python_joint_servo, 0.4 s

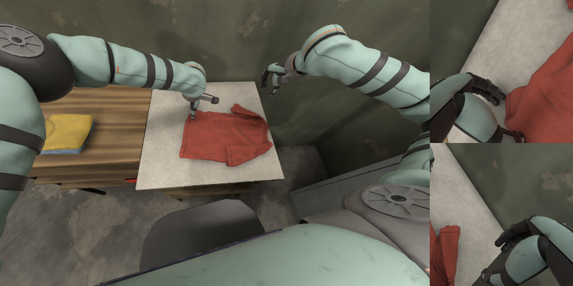R joints 45 83 -26 123 89 -84 70, 495 -305 143, 0 0 -100, 100 10 0, 36, tips 13 15 104, 18 63 105, 4 64 105. L joints 112 17 -111 73 104 -64 87, 550 -45 22, -20 21 -96, -95 20 24, 52, tips 13 -7 104, 18 -71 105, 3 -72 105. Torso joints 204. Base. Head -14 52. Camera 153 -20 485, 45 -15 -88, -24 -97 4
right.servo_j([0.784, 1.455, -0.459, 2.143, 1.553, -1.460, 1.227])
right.gripper.move(0.036)
right.move_thumb(0.013, 0.015, 0.104)
right.move_index(0.018, 0.063, 0.105)
right.move_middle(0.004, 0.064, 0.105)
left.servo_j([1.963, 0.296, -1.944, 1.282, 1.808, -1.124, 1.520])
left.gripper.move(0.052)
left.move_thumb(0.013, -0.007, 0.104)
left.move_index(0.018, -0.071, 0.105)
left.move_middle(0.003, -0.072, 0.105)
torso.move(0.204)
base.move(0.000, 0.000, 0.000)
head.move(-0.243, 0.908)

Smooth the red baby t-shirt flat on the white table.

right.move_index(0.017, 0.063, 0.105)
left.servo_j([1.954, 0.296, -1.942, 1.263, 1.808, -1.123, 1.501])
left.gripper.move(0.053)
left.move_index(0.018, -0.073, 0.105)
head.move(-0.243, 0.907)
